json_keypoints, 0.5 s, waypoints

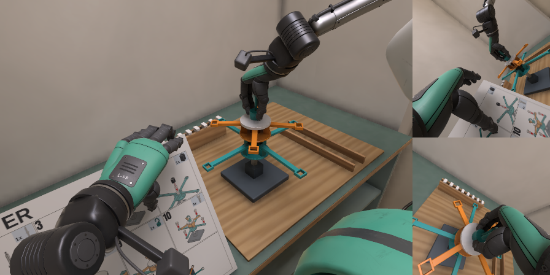R 490 -38 232, -1 1 -100, 99 -16 -1, 22, tips 15 27 124, 21 63 125, 4 65 126, -12 59 122, -27 62 109. L 406 250 266, 54 -39 -74, -34 70 -62, 96, tips 15 12 123, 21 -106 124, 4 -106 125, -13 -107 122, -28 -104 102. Base. Camera 75 360 565, 70 -43 -57, -57 -82 -9
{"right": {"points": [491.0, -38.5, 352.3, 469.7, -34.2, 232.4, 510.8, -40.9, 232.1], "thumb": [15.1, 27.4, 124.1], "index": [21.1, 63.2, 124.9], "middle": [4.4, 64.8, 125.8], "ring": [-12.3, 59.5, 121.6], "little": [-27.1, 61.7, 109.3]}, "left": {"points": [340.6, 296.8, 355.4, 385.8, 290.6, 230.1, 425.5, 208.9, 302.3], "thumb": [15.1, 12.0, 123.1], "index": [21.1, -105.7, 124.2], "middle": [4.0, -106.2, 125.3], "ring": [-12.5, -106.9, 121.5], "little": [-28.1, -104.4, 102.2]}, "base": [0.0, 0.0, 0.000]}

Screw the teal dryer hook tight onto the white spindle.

{"right": {"points": [492.9, -39.2, 351.9, 489.4, -25.0, 232.0, 495.4, -51.9, 231.8], "thumb": [16.5, 41.5, 120.3], "index": [20.7, 55.8, 122.6], "middle": [4.7, 58.6, 123.0], "ring": [-12.3, 59.4, 121.6], "little": [-27.1, 61.6, 109.3]}, "left": {"points": [340.6, 297.3, 355.7, 385.9, 290.9, 230.5, 425.6, 209.3, 302.8]}, "base": [0.3, 0.0, 0.000]}
